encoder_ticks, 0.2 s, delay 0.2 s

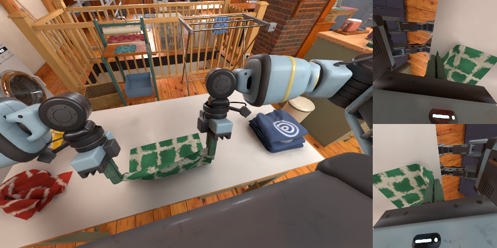R joints 119 43 -96 116 115 -85 -20, 359 -145 944, -40 13 -91, -92 -5 39, 2. L joints 108 42 -84 118 109 -93 -15, 350 140 939, -39 -11 -91, 92 -5 -39, 2. Torso joints 414. Base. Head -15 50. Camera 184 -20 1316, 62 -17 -77, -26 -97 0
3402,2538,954,3372,3358,1081,1819,2,3277,2525,1094,3390,3292,994,1879,2,414,0,0,2048,1878,2617

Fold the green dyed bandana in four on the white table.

3382,2491,964,3229,3367,1032,1736,0,3271,2480,1099,3252,3295,954,1793,5,414,0,0,2048,1878,2617
